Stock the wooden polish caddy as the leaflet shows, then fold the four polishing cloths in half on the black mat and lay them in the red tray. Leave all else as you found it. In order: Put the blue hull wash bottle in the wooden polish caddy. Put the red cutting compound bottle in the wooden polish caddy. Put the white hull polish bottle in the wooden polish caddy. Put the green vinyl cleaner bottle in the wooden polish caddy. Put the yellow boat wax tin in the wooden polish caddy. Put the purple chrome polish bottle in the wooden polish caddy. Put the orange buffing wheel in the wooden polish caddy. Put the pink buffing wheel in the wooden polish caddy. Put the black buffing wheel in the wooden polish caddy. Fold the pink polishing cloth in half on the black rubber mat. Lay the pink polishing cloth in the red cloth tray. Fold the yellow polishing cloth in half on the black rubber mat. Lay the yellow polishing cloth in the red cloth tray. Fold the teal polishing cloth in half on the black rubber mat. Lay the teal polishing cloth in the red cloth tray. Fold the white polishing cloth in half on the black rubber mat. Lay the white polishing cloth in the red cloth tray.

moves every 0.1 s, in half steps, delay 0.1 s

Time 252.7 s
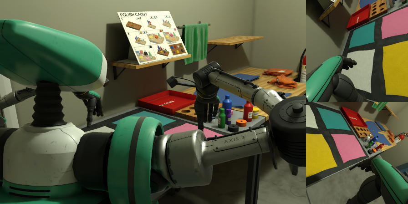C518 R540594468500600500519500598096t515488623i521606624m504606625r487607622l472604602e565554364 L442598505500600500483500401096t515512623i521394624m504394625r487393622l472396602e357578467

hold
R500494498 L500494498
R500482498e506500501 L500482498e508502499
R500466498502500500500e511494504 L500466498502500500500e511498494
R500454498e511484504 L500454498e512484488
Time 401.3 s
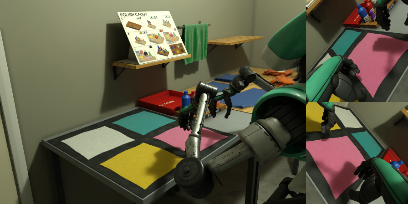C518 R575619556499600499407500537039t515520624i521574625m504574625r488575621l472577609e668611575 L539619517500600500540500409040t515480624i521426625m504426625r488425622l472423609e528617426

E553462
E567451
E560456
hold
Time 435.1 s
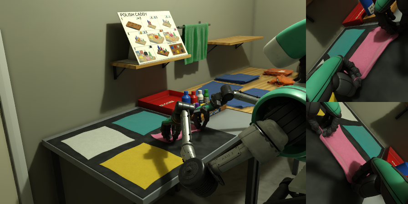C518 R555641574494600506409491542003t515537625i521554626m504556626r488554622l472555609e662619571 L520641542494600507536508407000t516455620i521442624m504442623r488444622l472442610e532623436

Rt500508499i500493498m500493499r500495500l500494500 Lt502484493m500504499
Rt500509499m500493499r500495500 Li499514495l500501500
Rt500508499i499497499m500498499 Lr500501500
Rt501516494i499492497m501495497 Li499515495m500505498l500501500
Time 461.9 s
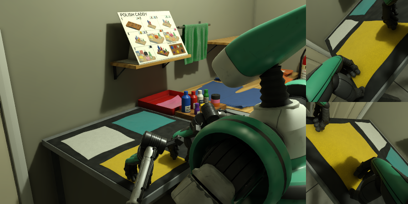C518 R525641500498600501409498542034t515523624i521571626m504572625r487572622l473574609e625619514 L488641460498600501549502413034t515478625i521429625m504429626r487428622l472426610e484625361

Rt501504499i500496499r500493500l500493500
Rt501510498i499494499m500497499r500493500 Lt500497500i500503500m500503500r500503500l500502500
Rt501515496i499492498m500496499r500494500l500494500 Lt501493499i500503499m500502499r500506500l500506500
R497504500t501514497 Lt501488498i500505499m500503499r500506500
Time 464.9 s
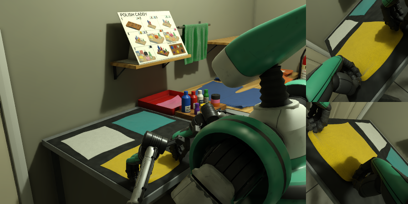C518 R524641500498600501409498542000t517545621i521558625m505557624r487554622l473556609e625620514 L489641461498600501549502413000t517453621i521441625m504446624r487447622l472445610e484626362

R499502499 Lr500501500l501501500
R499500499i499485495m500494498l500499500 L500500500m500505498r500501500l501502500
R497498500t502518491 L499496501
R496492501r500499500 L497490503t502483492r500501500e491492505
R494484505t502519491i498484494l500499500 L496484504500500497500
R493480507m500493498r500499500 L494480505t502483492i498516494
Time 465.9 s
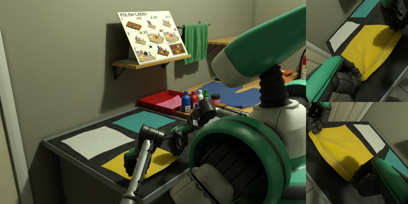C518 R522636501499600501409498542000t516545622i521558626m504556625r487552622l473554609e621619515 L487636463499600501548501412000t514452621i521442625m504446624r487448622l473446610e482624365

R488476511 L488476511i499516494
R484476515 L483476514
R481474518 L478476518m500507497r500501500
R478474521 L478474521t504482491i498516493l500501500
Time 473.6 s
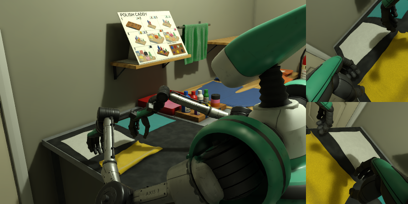C518 R484631534498600502407497536032t515523624i521570625m504570625r487571622l473573610e588610515 L451632494498600502553503415032t515477624i521429625m504430625r487429621l472427609e479615395

R539500469507496507500 L543498473505504509500e498516458
R548500460508494509500 L555500468507506510500
R551500460510492510500 L558500465508506512500
R548506463507492510500 L553504466508506509500
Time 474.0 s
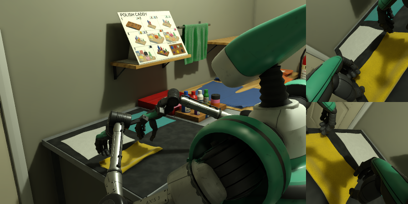C518 R492631527492599507406490533032t515523624i521570625m504570625r487571622l473573610e596614516 L459632489492599506550510414032t515477624i521429625m504430625r487429621l472427609e479618388

R542508466505494509500 L546506470505506506500
R530514474 L535512478504504504500
R520518484501498501500 L522518485
R513520490 L510522490
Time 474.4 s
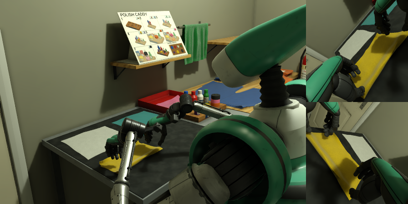C518 R499634521486598511406484529032t515523624i521570625m504570625r487571622l473573610e608618516 L468633483487598511547516413032t515477624i521429625m504430625r487429621l472427609e480622379

R507520493 L506518495
R503518497e507500502 L503516497
R500514500 L501514499
R500512500 L500512500
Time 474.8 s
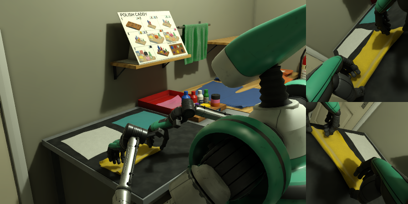C518 R501638520486598511406484529032t515523624i521570625m504570625r487571622l473573610e611619515 L469637482487599511547516413032t515477624i521429625m504430625r487429621l472427609e481624376

R500512500 L500510500
R500512500 L501512499
R500510500 L501512499
R500510500 L500508500
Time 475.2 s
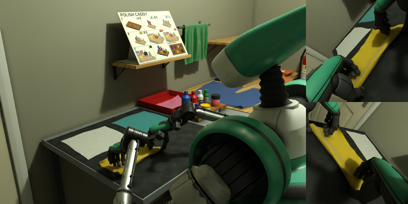C518 R501640520486598511406484529032t515523624i521570625m504570625r487571622l473573610e612619515 L469640482487599511547516413032t515477624i521429625m504430625r487429621l472427609e482625376

R500512500 L499508501
Rt501499501 L499510501
hold
Lt501502501
hold
Rt502497501 Lt502503501
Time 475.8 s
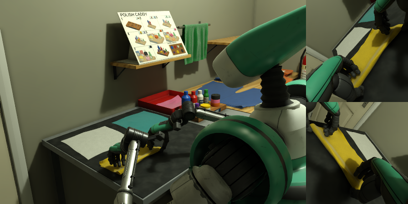C518 R501640520486598511406484529031t514525624i521570625m504570625r487571622l473573610e612619515 L469640482487599511547516413031t514475624i521429625m504430625r487429621l472427609e482625376

R499512501499502499500 L497510503499500499500
R497512503497502497500 L497510503497500497500
R497512503495500494500t502496501 L497510503495500494500
R497514503495500491500 L497510503493500493500
R497514503493500490500 L497510503492500491500t502503501
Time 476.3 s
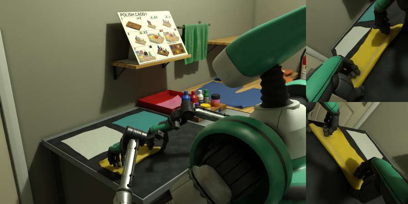C518 R501640520489599509405487529031t514524624i521570625m504570625r487571622l473573610e610619515 L469640482489599509547513413031t515476624i521429625m504430625r487429621l472427609e482624377

R497512503490500490500t502496501 L497508503492500491500t502504501
R499512501492500491500 L497508503493500493500
R500512500495500494500 L499508501495500494500
R500510500 Lt501504500
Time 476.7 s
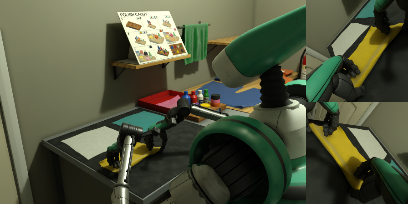C518 R500641520496600503405495530031t515524625i521570625m504570625r487571622l473573610e606618515 L469641482496600503548505412032t515476625i521429625m504430625r487429621l472427609e481623380

R499510499499500499500t502495501
Rt502495500 L501506501
hold
hold
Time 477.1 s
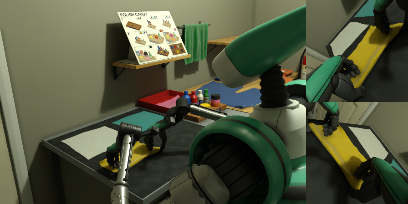C518 R500641520497600502405497530032t515523624i521570625m504570625r487571622l473573610e606618515 L469641483497600502548503412032t515477624i521430625m504430625r487429621l472427609e481623380

Rt501502500i500499500m500499500r500495500l500495500 Lt501500500i500501500r500504500l501504500
Rt501507499i500496499r500494500l500494500 Lt500495499i500504499m500502499r500506500l501506500
Rt501513498i500494499m500497499 Lt501490498i500506499m500503499
Rt501514497i500494499 Lt501488498i500506499m500503499r500503500l500503500
Rt501513497i500495499m500496499r500499500 Lt502487498i499506499m500503500r500502500l500502500
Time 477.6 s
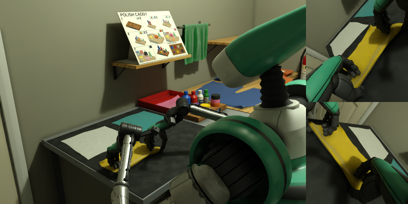C518 R501641520497600502405497530023t515529623i521566625m504569625r487565622l472567610e606618515 L469641482497600502548503412024t515472623i521434625m504432624r487434621l473432609e481623380

Rt501505499r500498500l500498500 Lt501493499m500503500r500502500l500503500
Rt500497501i500500501l500497500 L500502500t500499500i500503500r500503500l500503500
Rt499494502m500499501r500498500 Lt499503501m500502500r500504500l500504500
Rt500498501i500499500m500499501r500498500 Lr500502500l500502500
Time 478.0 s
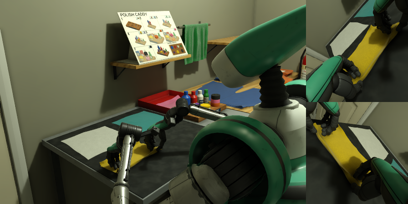C518 R500641520497600502405496530015t516535622i521564625m504566624r487563622l472565610e606618515 L469641483496600502548504412013t516464622i521437624m504435624r487437621l473435609e481623380

R501506499m500498501r500498500l500499500 Lt499505501i500499500m500500501r500499500l500499500
Rt500504499i500497499r500498500l500498500 Lt499506502i500498501r500496500l500495500
Rm500497500 L501502501499500499500i500497501r500496500l500496500
R500506497t500507498i500496499m500496499 Lt500501501i500498501r500502500l500502500
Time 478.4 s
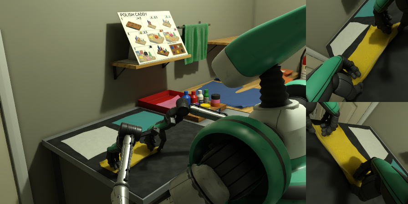C518 R500641520496600503405496530014t516535622i521562624m504566625r487561622l472563610e606618515 L469641483496600502548504412017t515468623i521437625m504435625r487436621l473434610e481623381

Rt501508498i500496499r500499500 Lt500495499i500502500m500502500r500505500l500505500
Rm500496499 Lt501491498i500505499m500503499l500505500
R500504500t500506498i500496499r500499500l500499500 Lt501490497m500503499
Rt500506498i500496499m500496500r500499500 Lt501492498i500505498m500503499r500502500l500502500
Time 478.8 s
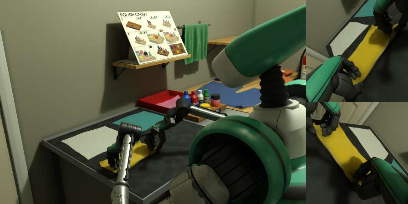C518 R500641520497600502405496530006t516541621i521559624m504563624r487560622l472562610e606618515 L469641483497600502548503412011t516463623i521438625m504437625r487440621l473438610e481623381

Rr500499500l500498500 L501502501t500496499i500504499
Rt500508498i499495499m500496500r500499500 Lt500496499i500504499m500502500
Rt501515494i499490497m501494498r500498500 Lt501488495i499508498m500504499r500501500l500501500
R501504499t502515493i499489497m501494498l500499500 L500500500t502482492i499511496m500506498r500501500l500502500
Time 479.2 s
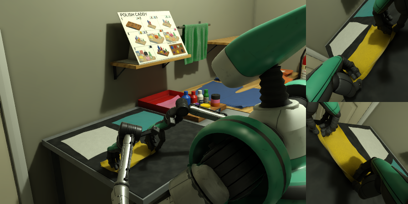C518 R500641520497600502405496530001t516543621i521559624m504561624r487559622l472560609e606618515 L469641483497600502548503412003t516458622i521441624m504439624r487442621l472440610e481623381

Rt502516493i500488496m500494498r500498500l500498500 Lm500506498r500502500
R500502500m500496499r500498500 Lt502484492i500511496
Ri499487496m500496499r500498500l500498500 Lt502483492m500504499r500502500l500501500
Rt502517492m500495499r500498500l500498500 Li500512496l500501500
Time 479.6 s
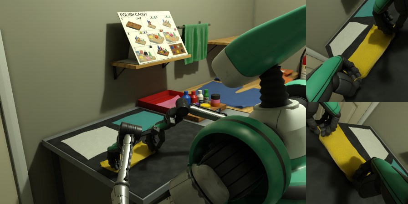C518 R500641520497600502405496530000t516544621i521558625m504557623r487556622l472558610e606618515 L469641483497600502548503412000t517456621i521442624m504443623r487444621l472442610e481623381

Rr500498500 L501500501m500504499l500502500
Rt502518492i499486495r500498500l500498500 Lt501483492i499513496m501505499r500501500
Rm501495498r500498500 Lt501482492r500501500
Rt502519491i500485495l501498500 Li499513495r500502500l500501500
Lt501481491i499514495m500505498l500502500
R500502500m500495498r500499500 L499498501r500502500
R500498500t502520491m500494498 L499496501t501481491
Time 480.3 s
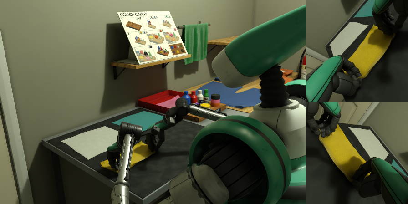C518 R500641520497600502405496530000t517544622i522558625m505556624r487553622l473555610e606618515 L469641483497600502548503412000t517456622i521442625m504444624r487446621l472445610e481623381

R500492500501500499500i498485494r500499500l500499500 L499490501501500501500m500506498
R499484501503500500500 L499482501503500503500t502480491
R497476503503500503500i498484494m500494498r500499500 L496474504503500503500i499515494
R496468504504502504500 L493468504504500504500r500501500l500501500
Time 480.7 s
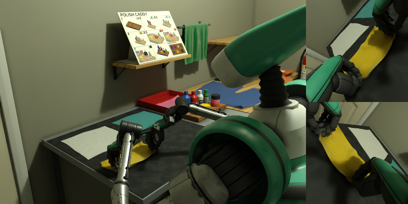C518 R499639520497600503405496530000t515545622i521558626m504555624r487552622l473554610e605617516 L469638484496600503548505412000t517456622i521442625m504445625r487447621l472445609e481622382

R491464508504502504500t503520490r500499500l500499500 L490464507504500504500t502480490i499516494
R487460510504502504500i500483493 L488462511504502504500
R487458512505502506500t503521490r500499500 L484460515505502506500
R485456514507502507500 L483458516507502507500m501506497
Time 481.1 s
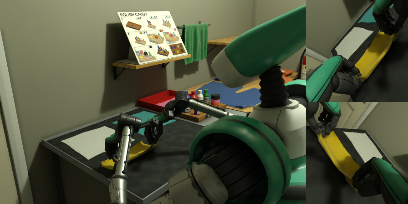C518 R497631522493600506405492531000t515545622i522558626m504554624r487551622l473553610e602615517 L466630486493600506547509412000t517455622i521442625m504445625r487448621l472446609e479620385

R483458514505502506500m500494497 L481456518507502507500t502479490
R481458515505502506500 L478456518505502506500
R481458518505502506500l500499500 L477458519505502506500m500506497e490476515
R478458518505502509500 L478460521505502506500r500501500l500501500
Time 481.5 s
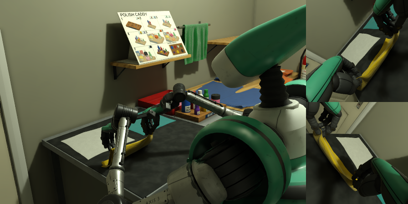C518 R493622526489599511406486532000t515545622i523557625m504554624r487551622l473553610e598611517 L462621490488599511545515412000t517455622i522442626m505445625r487448621l472446609e477616388

R478460518505502509500 L478460521507502507500i498517494
R480462519505502506500 L477460522507502507500m500507497
R480460519505502506500 L475458521505502506500
R480458516505502506500 L477458519505502506500i500517493
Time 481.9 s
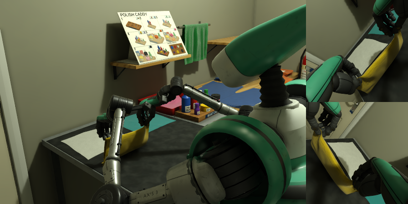C518 R488613530484598515408480533000t515545622i523557625m504554624r487551622l473552610e594608518 L457613495484598515543521412000t516456622i520442626m504445625r487449621l472447609e476611393

R483456516505502506500 L480456516507502507500t502478489
R485456514505502506500 L481456515507502507500l500501500
R486458511505502506500 L484460512505500506500
R487464510505502506500 L488464511504500504500
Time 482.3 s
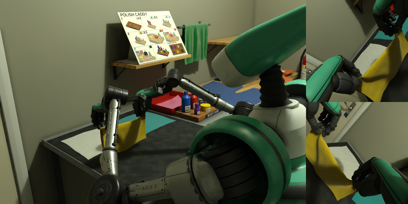C518 R484604533481596519409475533000t515545622i523557625m504554624r487551622l473552610e590604518 L452603499480596519540526412000t517455622i522442626m504446625r487449621l472448610e475607396

R493474507504500504500 L491474508503502503500
R496482504503500503500 L494482505503502503500
hold
L500496500
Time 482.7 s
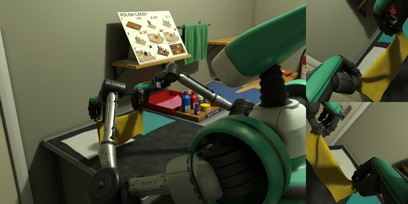C518 R483599535478595521410472533000t515545622i523557625m504554624r487551622l473552610e588602518 L450599500478595521539529412000t517455622i522442626m504446625r487449621l472448609e475605398

hold
hold
hold
hold
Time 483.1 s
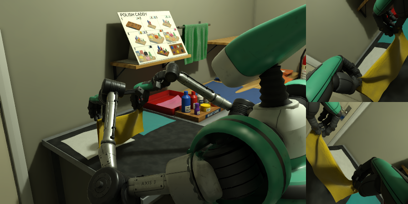C518 R482599535478595521410472533000t515545622i523557625m504554624r487551622l473552610e588602518 L450598500478595522539529413000t517455622i522442626m504446625r487449621l472448609e475605398

hold
B502495500
B506486500
B511476500
